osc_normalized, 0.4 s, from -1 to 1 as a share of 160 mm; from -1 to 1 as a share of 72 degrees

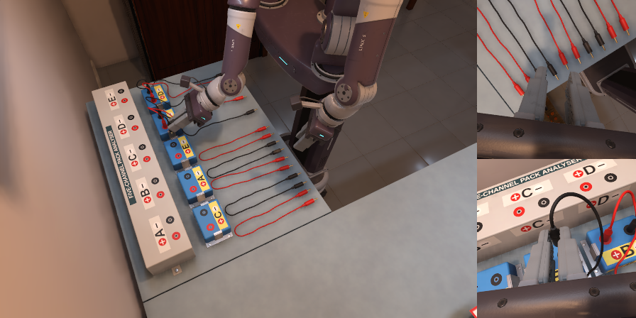R 526 88 139, 79 -18 -58, -22 -98 0, 11. L 245 335 197, 25 -23 -94, -67 -74 0, 25. Base. Camera 613 705 870, -24 -49 -84, -90 44 0

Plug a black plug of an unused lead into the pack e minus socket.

[0.037, -0.005, -0.262, 0.000, 0.000, 0.000, 1.00, 0.000, 0.000, 0.000, 0.000, 0.000, 0.000, 0.47, 0.000, 0.000, 0.000]
